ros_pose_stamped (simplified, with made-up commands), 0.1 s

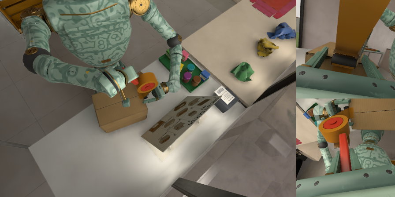R 460 74 1178, -47 37 -80, 2 -90 -44, 22. L 458 131 963, 4 -98 20, -100 -4 0, 90. Base. Camera 804 7 1765, -35 17 -92, 34 94 5
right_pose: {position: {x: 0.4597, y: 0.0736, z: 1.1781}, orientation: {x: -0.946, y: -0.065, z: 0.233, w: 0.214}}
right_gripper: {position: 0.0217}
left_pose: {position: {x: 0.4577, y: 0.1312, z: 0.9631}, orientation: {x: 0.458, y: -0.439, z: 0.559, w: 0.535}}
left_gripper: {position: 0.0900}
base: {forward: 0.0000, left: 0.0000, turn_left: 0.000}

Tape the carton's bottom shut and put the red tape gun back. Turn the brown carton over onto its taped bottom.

right_pose: {position: {x: 0.4601, y: 0.0607, z: 1.1796}, orientation: {x: -0.944, y: -0.067, z: 0.234, w: 0.223}}
right_gripper: {position: 0.0000}
left_pose: {position: {x: 0.4576, y: 0.1318, z: 0.9561}, orientation: {x: 0.463, y: -0.448, z: 0.554, w: 0.527}}
left_gripper: {position: 0.0903}
